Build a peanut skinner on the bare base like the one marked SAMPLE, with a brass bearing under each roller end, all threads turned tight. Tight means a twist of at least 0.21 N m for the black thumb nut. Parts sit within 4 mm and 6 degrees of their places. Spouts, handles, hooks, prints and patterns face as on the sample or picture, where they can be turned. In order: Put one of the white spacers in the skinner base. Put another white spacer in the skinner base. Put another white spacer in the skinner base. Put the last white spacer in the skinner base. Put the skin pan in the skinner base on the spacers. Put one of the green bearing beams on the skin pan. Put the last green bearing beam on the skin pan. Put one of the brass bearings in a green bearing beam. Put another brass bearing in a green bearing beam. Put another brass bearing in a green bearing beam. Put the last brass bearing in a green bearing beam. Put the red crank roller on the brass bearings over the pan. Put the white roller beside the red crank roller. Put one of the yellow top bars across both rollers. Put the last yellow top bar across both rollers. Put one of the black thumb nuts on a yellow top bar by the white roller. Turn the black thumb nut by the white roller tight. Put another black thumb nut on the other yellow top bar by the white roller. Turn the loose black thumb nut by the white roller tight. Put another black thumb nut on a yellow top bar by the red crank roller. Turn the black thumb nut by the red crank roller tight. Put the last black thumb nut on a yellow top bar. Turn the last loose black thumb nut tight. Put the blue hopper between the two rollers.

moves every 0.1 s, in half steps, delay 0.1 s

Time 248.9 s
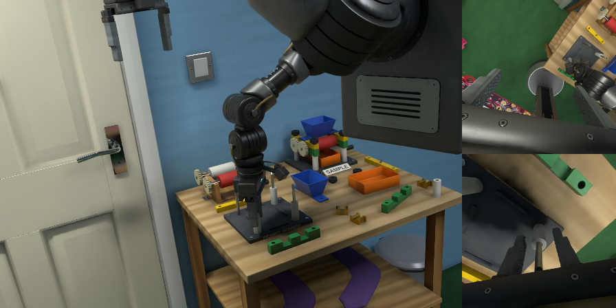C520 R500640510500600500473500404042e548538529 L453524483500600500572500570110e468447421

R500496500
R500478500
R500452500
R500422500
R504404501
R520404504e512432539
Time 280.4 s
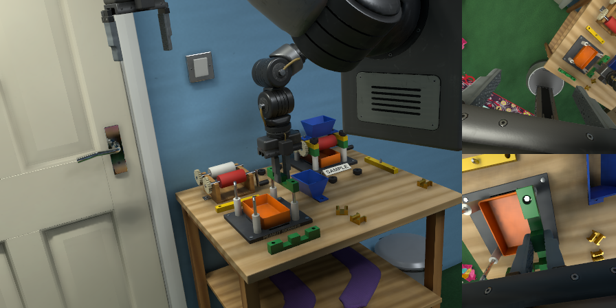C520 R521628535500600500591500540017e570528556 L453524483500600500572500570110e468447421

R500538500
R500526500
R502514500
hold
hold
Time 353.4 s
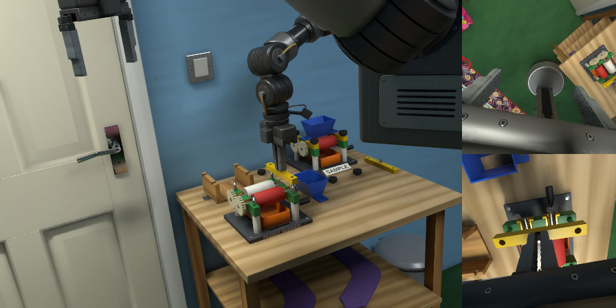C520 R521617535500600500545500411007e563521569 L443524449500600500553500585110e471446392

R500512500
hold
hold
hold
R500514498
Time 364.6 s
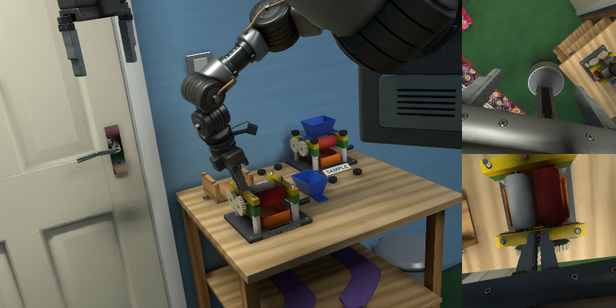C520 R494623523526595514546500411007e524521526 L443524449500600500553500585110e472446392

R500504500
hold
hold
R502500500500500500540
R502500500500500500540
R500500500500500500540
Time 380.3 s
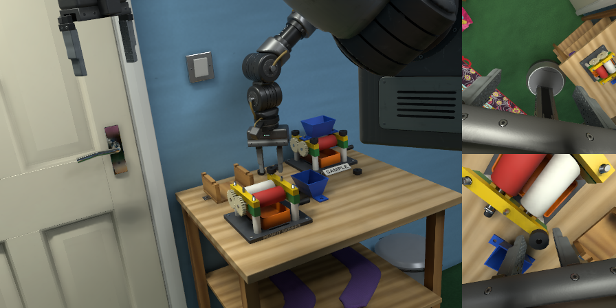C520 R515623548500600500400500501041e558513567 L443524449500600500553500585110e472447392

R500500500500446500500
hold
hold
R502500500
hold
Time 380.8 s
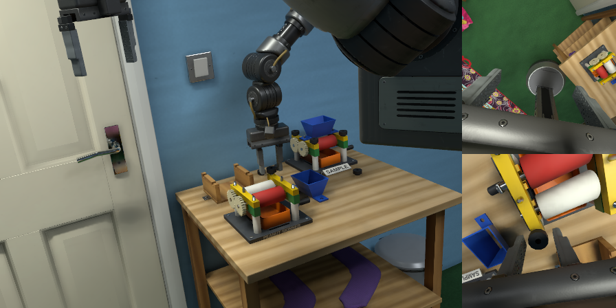C520 R515623548500600500403500477041e557512566 L443524449500600500553500585110e472447392

hold
R500500498500500500477
R500500500500508500500
R500500500500546500500
R500500500500590500500
R500500500500616500500
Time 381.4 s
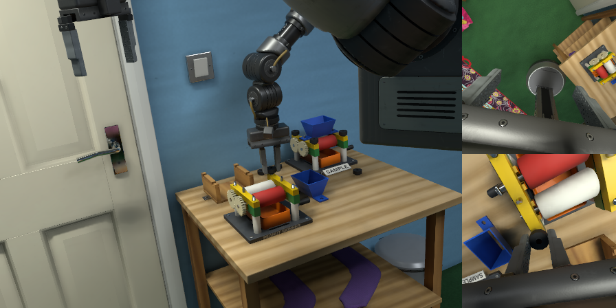C520 R515623548500600500400500496026e559513567 L443524449500600500553500585110e472447392

R500500500500620500500
R500500500500622500504
R500500500500622500500
R500500500500622500500e506522501
R500500500500622500500
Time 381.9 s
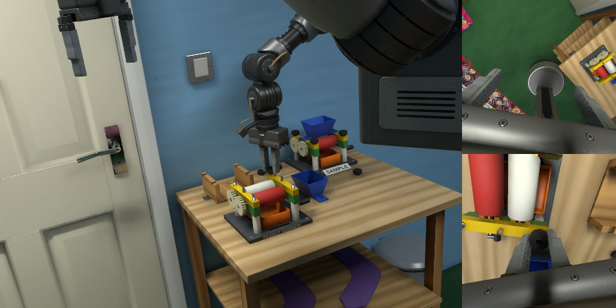C520 R515623548500600500445500584026e562520569 L443524449500600500553500585110e472446392

R500500500500622500500
R500500500500622500500
R500500500500624500500
R500500500500624500500
R500500500500624500500e504520499
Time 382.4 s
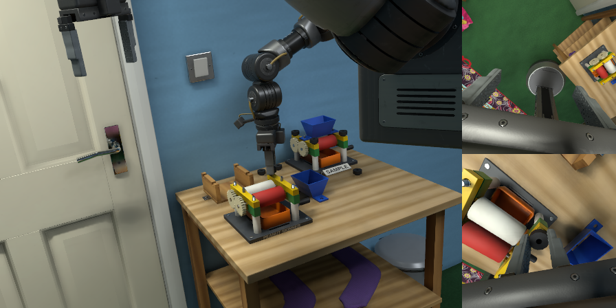C520 R515623548500600500544500590026e565526569 L443524449500600500553500585110e471446392

R500500500500622500500
R500500500500622500500
R500500500500622500500
R500500500500622500500e502506500
R500500500500624500500e498500500
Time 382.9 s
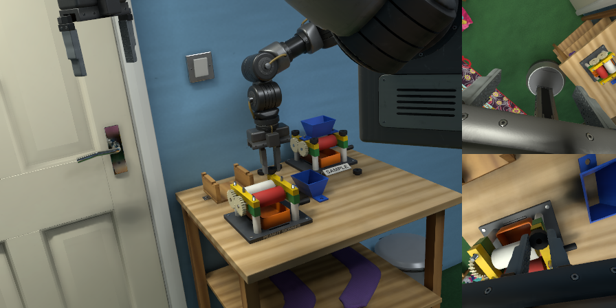C520 R515623548500600500600500498026e567530569 L443524449500600500553500585110e471446392

R500500500500622500500e498498500
R498500500500622500500e498496500
R498500500500622500500
R498500500500624500500e500500500
R498500500500624500500e500498500
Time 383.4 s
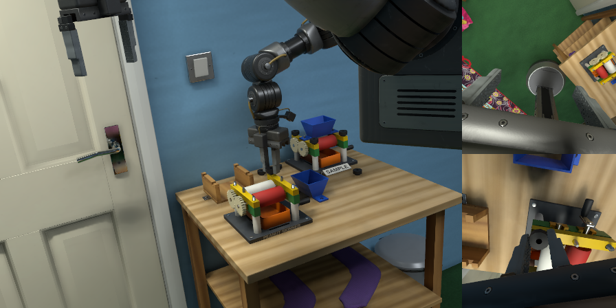C520 R515623548500600500558500418026e566530569 L443524449500600500553500585110e472446392

R500500500500622500500e500500500
R498500500500622500500e500498500
R498500500500622500500
R498500500500622500500e502512498
R498500500500614500500
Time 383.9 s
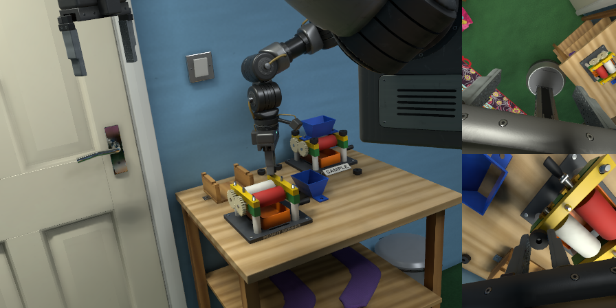C520 R515623548500600500459500409026e567531569 L443524449500600500553500585110e472446392

R500500500500578500500
hold
hold
hold
R498500500500500500515
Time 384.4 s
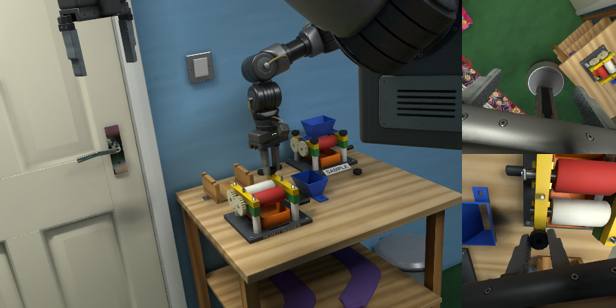C520 R515623548500600500424500435026e567533569 L443524449500600500553500585110e472446392

R498500500500492500500
R498500500500454500500
R500500500500410500500e495478503
R500500500500384500500
R500498500500378500500
R500498498500378500500
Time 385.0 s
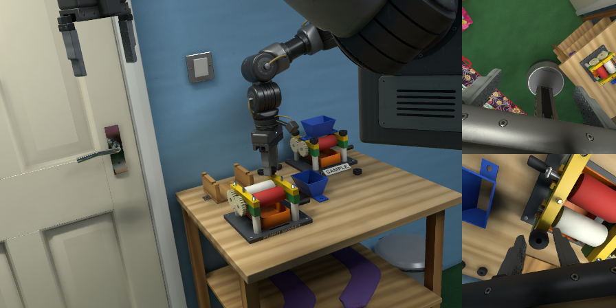C520 R515623548500600500473500404041e566529569 L443524449500600500553500585110e472446392

R502500500500378500500
R500500500500378500500e490474500
R500500500500378500500
R500498500500378500500
R500500498500378500500
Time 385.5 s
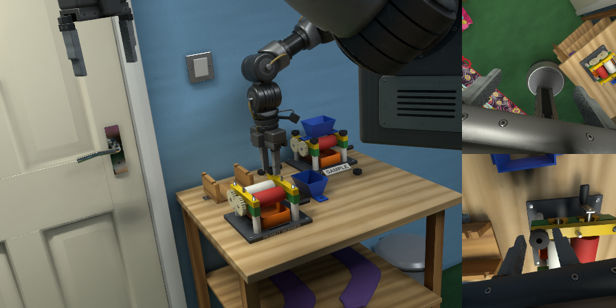C520 R515623548500600500576500435041e564524569 L443524449500600500553500585110e472447392

R500500500500378500500e490472498
R500500500500378500500
R500498500500378500500
R500498498500376500500
R500498500500376500500e489476496
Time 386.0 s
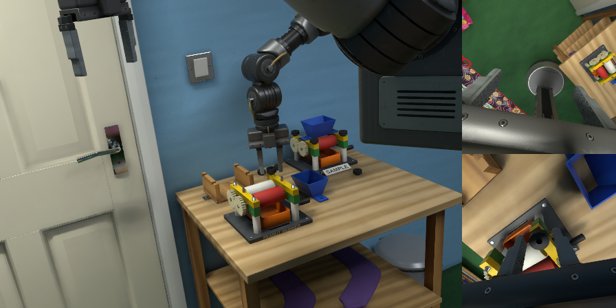C520 R515623548500600500597500522041e561518568 L443524449500600500553500585110e472447392

R500500500500376500500
R500500500500380500500e495488497
R502500498500378500500e500500500
R500500500500378500500e502500500
R500500500498378500500e502502500
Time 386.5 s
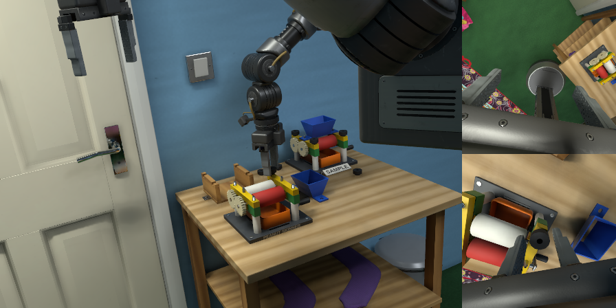C520 R515623548500600500520500598041e559515567 L443524449500600500553500585110e472446392

R500500500498378500500e500498500
R500500500500378500500e500504500
R500500500500378500500
R500498500500378500500e500500500
R500500500500378500500e500502500
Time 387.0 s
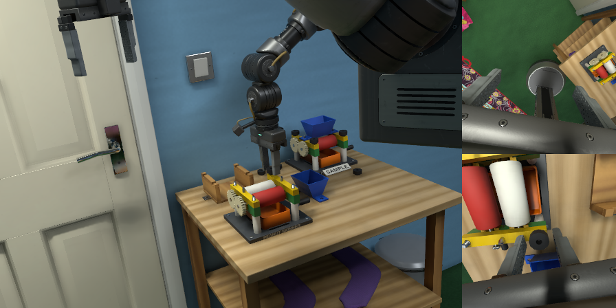C520 R515623548500600500426500567041e559515567 L443524449500600500553500585110e471446392

R502500500500378500500
R500500500500378500500
R500500498500384500500
R500498498500424500500
R500498500500468500500
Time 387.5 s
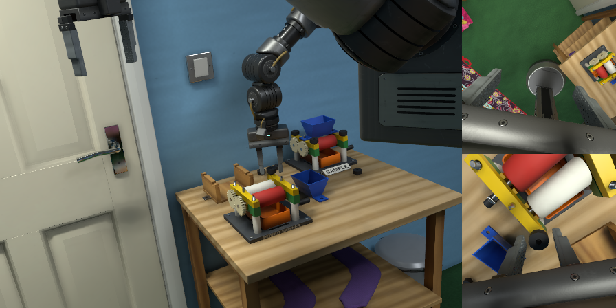C520 R515623548500600500401500484041e557512566 L443524449500600500553500585110e471446392

hold
hold
hold
R500500500500500500477
R500500500500508500500
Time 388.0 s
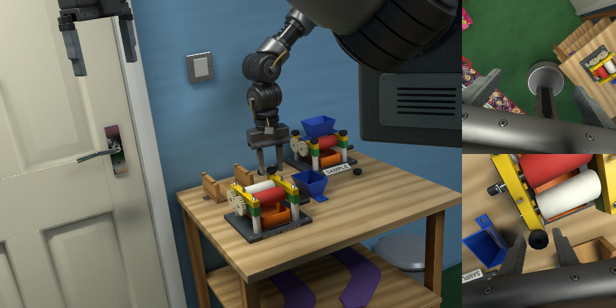C520 R515623548500600500402500478037e557512566 L443524449500600500553500585110e471446392

R500500500500546500500
R500500500500590500500
R500500500500616500500
R500500500500622502500
R498500500500622502500
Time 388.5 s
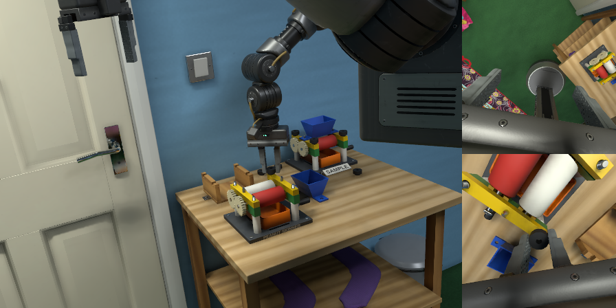C520 R515623548500600500417500555027e560517568 L443524449500600500553500585110e471446392

R498500500500622500500e509518504
R498500500500622500500
R498500500500622500500
R498500500500622500500
R498500500500624500500
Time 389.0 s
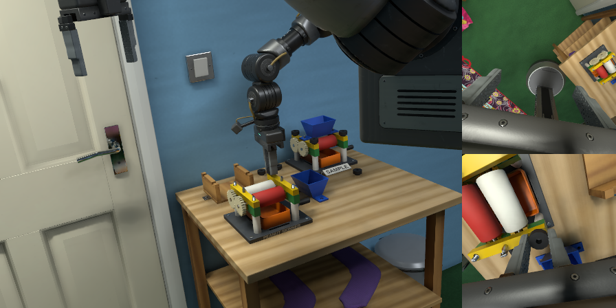C520 R515623548500600500494500600027e563522569 L443524449500600500553500585110e472446392

R498500500500622500500
R498500500500622500500
R498500500500622500500
R498500500500622500500e506518499
R498500500500624500500
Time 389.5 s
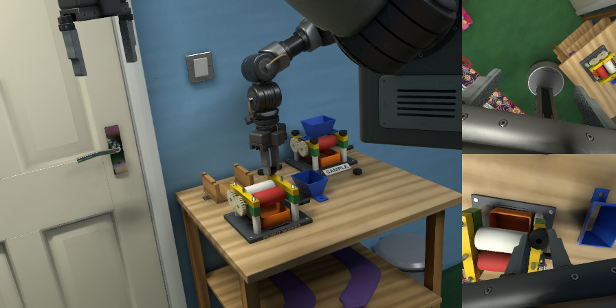C520 R515623548500600500588500547027e566528569 L443524449500600500553500585110e472446392

R498500500500622500500
R498500500500622500500e502504500
R498500500500622500500
R498500500500624500500e500502500
R498500500500624500500e500498500
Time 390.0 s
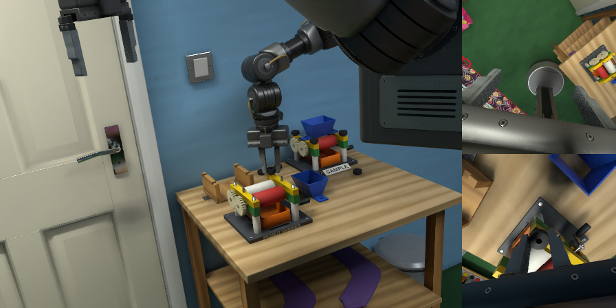C520 R515623548500600500590500456027e567531569 L443524449500600500553500585110e472447392

R500500500500622500500
R500500500500622500500e496496499
R500500500500622500500
R500500500500622500500e494496499
R500500500500622500500e494498499
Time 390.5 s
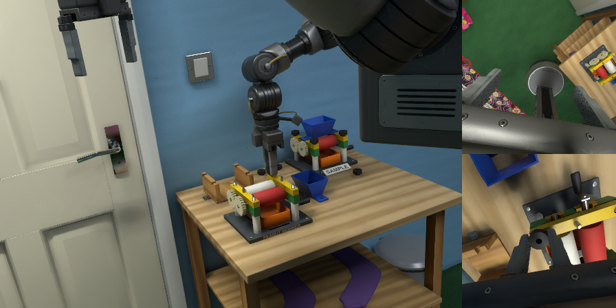C520 R515623548500600500498500400027e567530569 L443524449500600500553500585110e471446392

R500500500500622500500
R500500500500622498500
R500500500500614498500e503516496
R498500500500576500500
hold
